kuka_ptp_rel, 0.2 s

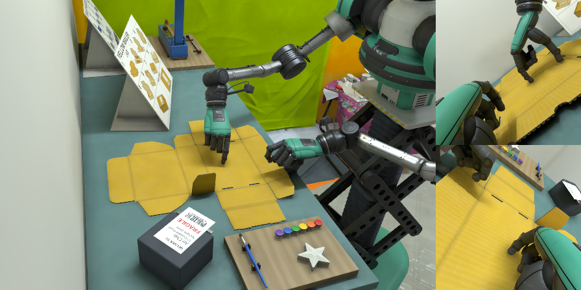R joints 47 12 -35 67 61 -77 -57, 553 -39 18, 1 -1 -100, 17 99 -1, 48, tips 15 3 124, 16 88 126, 6 44 74, -10 41 66, -21 39 60. L joints 13 45 -58 125 -35 -57 78, 424 79 22, 51 -9 -85, -85 12 -52, 29, tips 15 -17 107, 16 -79 107, 6 -43 74, -10 -40 66, -22 -39 60. Torso joints 284. Base. Camera 866 865 689, -26 -79 -56, -96 29 4

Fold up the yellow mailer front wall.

R: GRIP(46.1)
R: SET_index({index_x -0.1, index_y 1.1, index_z 0.1})
L: PTP_REL {A1 -1.46, A2 0.41, A3 0.12, A4 0.21, A5 -6.19, A6 1.32, A7 3.09}
L: GRIP(28.3)
